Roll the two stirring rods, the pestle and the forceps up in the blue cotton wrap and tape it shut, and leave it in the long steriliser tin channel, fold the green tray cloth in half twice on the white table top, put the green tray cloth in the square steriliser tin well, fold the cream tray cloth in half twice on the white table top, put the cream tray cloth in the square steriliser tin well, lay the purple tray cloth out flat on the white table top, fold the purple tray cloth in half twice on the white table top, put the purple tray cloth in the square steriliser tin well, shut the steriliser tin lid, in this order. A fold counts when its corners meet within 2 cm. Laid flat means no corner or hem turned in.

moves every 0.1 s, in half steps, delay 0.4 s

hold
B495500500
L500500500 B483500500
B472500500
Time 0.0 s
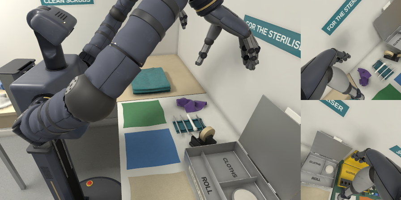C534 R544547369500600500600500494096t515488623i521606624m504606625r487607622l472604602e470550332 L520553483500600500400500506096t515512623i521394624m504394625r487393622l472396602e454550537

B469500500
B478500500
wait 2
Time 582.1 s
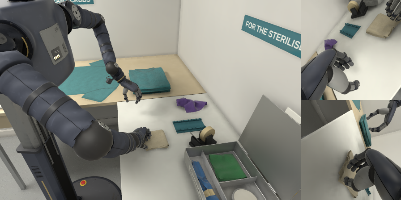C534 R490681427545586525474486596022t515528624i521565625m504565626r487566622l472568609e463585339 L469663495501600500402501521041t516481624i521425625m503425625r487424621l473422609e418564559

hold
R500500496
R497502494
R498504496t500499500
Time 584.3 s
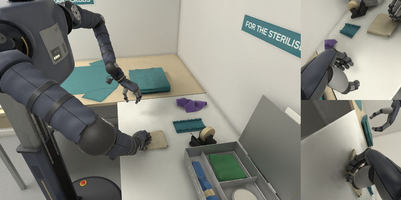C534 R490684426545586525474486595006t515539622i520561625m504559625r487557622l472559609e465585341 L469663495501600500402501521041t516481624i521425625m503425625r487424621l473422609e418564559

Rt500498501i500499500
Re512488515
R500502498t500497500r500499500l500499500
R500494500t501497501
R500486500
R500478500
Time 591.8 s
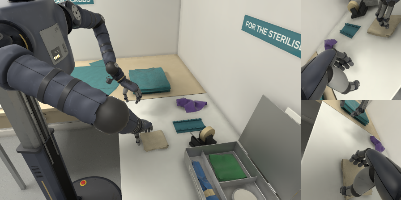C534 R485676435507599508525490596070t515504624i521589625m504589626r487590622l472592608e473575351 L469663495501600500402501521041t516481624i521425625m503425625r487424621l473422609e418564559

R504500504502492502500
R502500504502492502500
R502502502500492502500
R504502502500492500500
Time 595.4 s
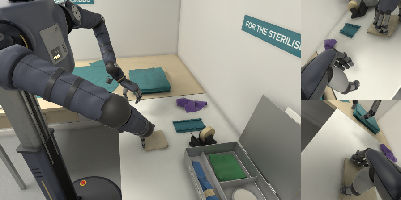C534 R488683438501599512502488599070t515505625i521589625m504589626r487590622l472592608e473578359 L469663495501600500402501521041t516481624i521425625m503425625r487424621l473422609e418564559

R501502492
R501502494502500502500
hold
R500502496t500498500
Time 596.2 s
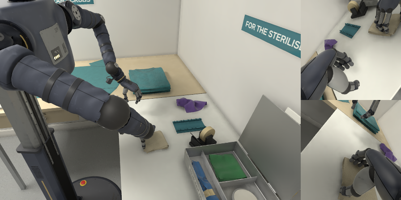C534 R488683436500599512501488599071t516504624i521589625m504589626r487590622l472592608e473579358 L469663495501600500402501521041t516481624i521425625m503425625r487424621l473422609e418564559

Rt499499501
R500504498498500498500
hold
R500504500
hold
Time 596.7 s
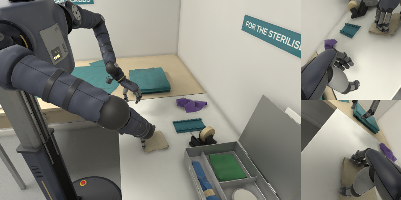C534 R489683436501599512502488599071t516503624i521589625m504589626r487590622l472592608e473579357 L469663495501600500402501521041t516481624i521425625m503425625r487424621l473422609e418564559

R500504498500500498500t500501500i499496501m500499500r500494500l500493501
Rt500506500i499494501m500498500r500493500
Rt500507500i500494500
R502504498500500498500i500496500m500498500l500498500
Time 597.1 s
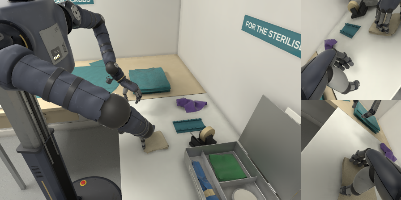C534 R488683436502599511501489599071t515503625i521589625m504589626r487590622l472592608e473578358 L469663496501600500402501521041t516481624i521425625m503425625r487424621l473422609e418564559

Ri500497500m500497500r500497500l500497500
R500504500m500497500r500496500l500496500
R500504500500502500500t500501500i500498500m500497500r500496500l500496500
R500504500498502498500r500497500
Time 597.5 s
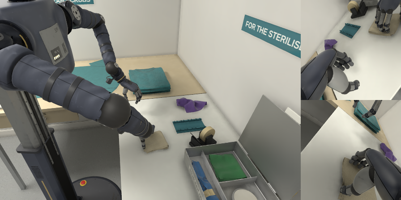C534 R488683436503599510501490599065t515506625i521584626m504588626r487584622l472585609e473578358 L469663495501600500402501521041t516481624i521425625m503425625r487424621l473422609e418564559

Rm500498500r500497500l500498500
hold
hold
R498504500500500498500l500499500
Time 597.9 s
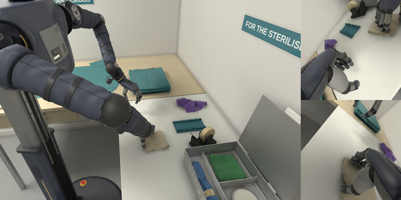C534 R489683436504600509502491600060t515508625i521581626m504585626r487580622l472581609e473577358 L469663495501600500402501521041t516481624i521425625m503425625r487424621l473422609e418564559

hold
hold
R500504500500500500500t501500500
Rr500499500
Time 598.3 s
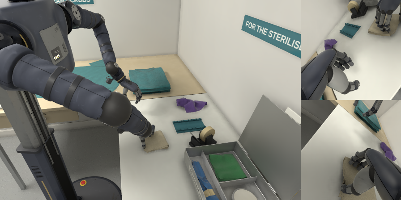C534 R489683436504600508502492600058t515508625i521581626m504583626r487577622l472579609e474577359 L469663495501600500402501521041t516481624i521425625m503425625r487424621l473422609e418564559

Ri500499500m500499500l500499500
hold
hold
R500502498
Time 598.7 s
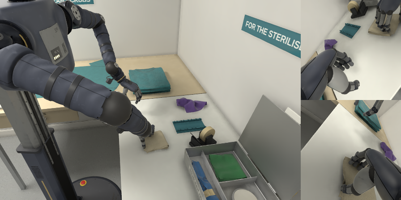C534 R489683436505600507502493600059t515508625i521581626m504583626r487577622l473579609e474577359 L469663495501600500402501521041t516481624i521425625m503425625r487424621l473422609e418564559

R502502496r500499500
R503504494l500499500
R503504494i500499500m500499500
R503502494t499500500
R503502494r500499500l500499500
R503504494t500501500i500499500m500499500
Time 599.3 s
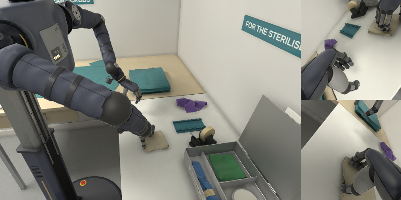C534 R489683436505600507502493600057t515509625i521580626m504582626r487576622l473578609e474577359 L469663495501600500402501521041t516481624i521425625m503425625r487424621l473422609e418564559

R504502496
R502502496i500499500m500499500r500499500l500499500
Ri500498500m500498500
Rt500501500r500498500l500498500
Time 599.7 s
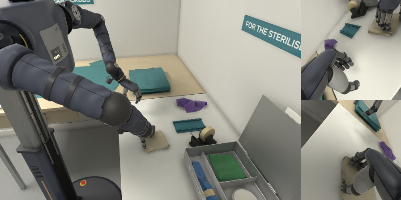C534 R489683435505600507502493600056t515510625i521579626m504581626r487575622l473577609e474577358 L469663495501600500402501521041t516481624i521425625m503425625r487424621l473422609e418564559

hold
Ri500499500m500499500l500498500
Rt500501500i500498500r500499500
Rm500499500
Rt500502500r500499500l500499500
Rm500498500r500499500
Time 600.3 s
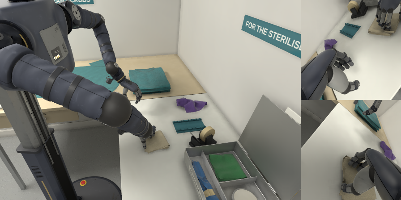C534 R490683434505600507502493600052t515511625i521577626m504579626r487573622l473575609e474577358 L469663495501600500402501521041t516481624i521425625m503425625r487424621l473422609e418564559

R500494500i500499500r500499500l500499500
R500484500t500502500r500498500l500499500
R500474500t500502500i500498500m500499500l500498500
R500472498500502500500t500497500i500508500m500507500r500509500l500513500
R498480496500508500500t500490500i500515500m500513500r500518500l500519499
R496490496500516500500m500511500
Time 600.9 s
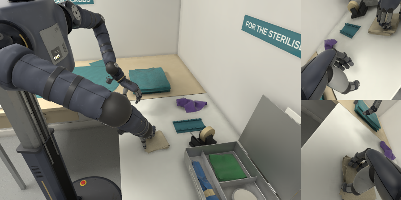C534 R490683434505600507502493600048t515513625i521575626m504577626r487571622l473573609e474576358 L469663495501600500402501521041t516481624i521425625m503425625r487424621l473422609e418564559

R494496497500518502500m500507500r500511500
R493496495500518502500r500505499
R493496495500518502500i500501500
R494498497500520502500
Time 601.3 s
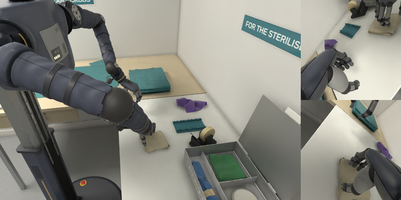C534 R490678434506600507505493600056t515511625i521582626m504583626r487579622l472584609e476572356 L469663495501600500402501521041t516481624i521425625m503425625r487424621l473422609e418564559

R493498495500520500500r500501500
R493496495500518500500
R495496494500518502500
R494498497500518502500e495504492
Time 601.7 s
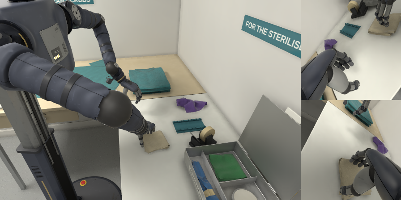C534 R488677433505600507519493598071t515504625i521589626m504589626r487590621l472591608e475572352 L469663495501600500402501521041t516481624i521425625m503425625r487424621l473422609e418564559

R494498497500520500500
R494498497500520500500
R493498495500518502500
R493496495500518502500
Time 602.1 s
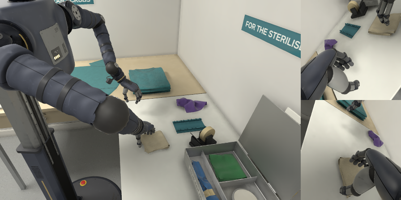C534 R487676432505600506533493594071t515504625i521589626m504589626r487591621l473591608e473574349 L469663495501600500402501521041t516481624i521425625m503425625r487424621l473422609e418564559

R493496495500518500500
R493496495500518500500
R496498496500520502500
R494498497500520502500
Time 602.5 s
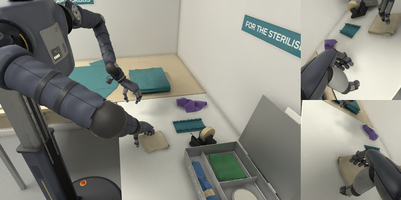C534 R486676431505600505547493588071t515504625i521590626m504589626r487591621l473591608e471576347 L469663495501600500402501521041t516481624i521425625m503425625r487424621l473422609e418564559

R493496495498518500500e496506496
R493496495500518500500
R496498496500518502500
R493498495500518502500
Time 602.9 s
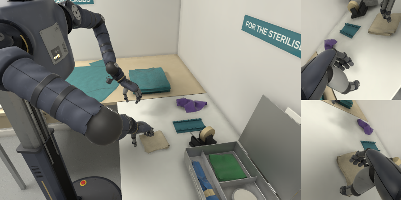C534 R484675430505600504559494580071t515504625i521590626m504589626r487591621l473591608e469579344 L469663495501600500402501521041t516481624i521425625m503425625r487424621l473422609e418564559

R496496496500516500500
R496498496500512500500
R498498498500506500500
hold
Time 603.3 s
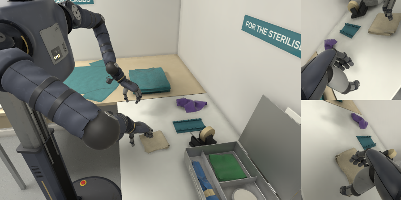C534 R483674429504600503570494571071t515504625i521590626m504589626r487591621l473591608e467581343 L469663495501600500402501521041t516481624i521425625m503425625r487424621l473422609e418564559

hold
R508502499500504502500t500497500i500503500m500504500r500503500l500503499
R518502496500510502500i500504500e505496508
R523502494498512500500l500503499
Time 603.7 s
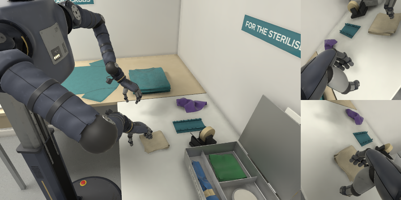C534 R482674428504600503577494564071t515504625i521590626m504589626r487591621l473591608e466583342 L469663495501600500402501521041t516481624i521425625m503425625r487424621l473422609e418564559

R527504493498514500500
R529504493500516502500
R529504491500516502500
R529502491498514500500
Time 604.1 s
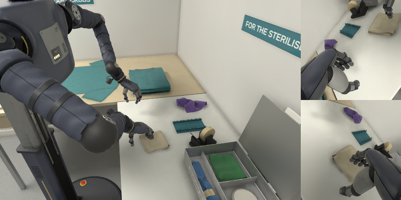C534 R484674428504600503579495561075t515502625i521592626m504592626r487593621l472593607e466583343 L469663495501600500402501521041t516481624i521425625m503425625r487424621l473422609e418564559

R529502491498514500500
R529504491500516500500
R529504493500516502500e505500510
R529502493500514502500e507496511
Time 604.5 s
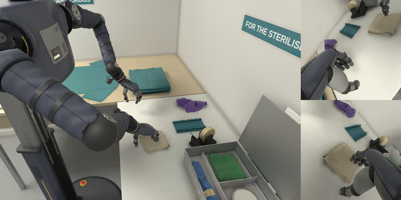C534 R490675426503600502585496552077t515501625i521593626m504593626r487593621l472595607e466584344 L469663495501600500402501521041t516481624i521425625m503425625r487424621l473422609e418564559

R529502493498514500500
R527504493498514500500
R527506491500514500500
R523510492500512500500
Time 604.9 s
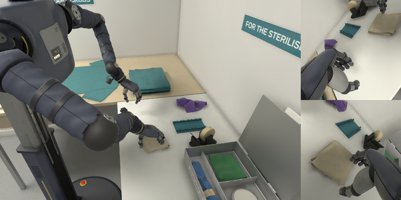C534 R497676424502600501591498541077t515501625i521593626m504593626r487593621l472595607e467584345 L469663495501600500402501521041t516481624i521425625m503425625r487424621l473422609e418564559

R516516494500508500500
R508518499500504500500
R502518500
hold
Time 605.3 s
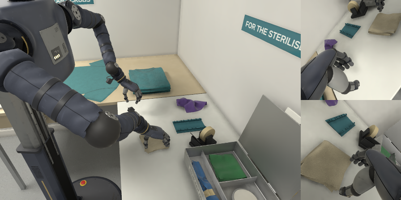C534 R503677422502600500595498531077t515501625i521593626m504593626r487593621l472595607e467584347 L469663495501600500402501521041t516481624i521425625m503425625r487424621l473422609e418564559

hold
R500500500
hold
Rm500504500r500504500l500503499
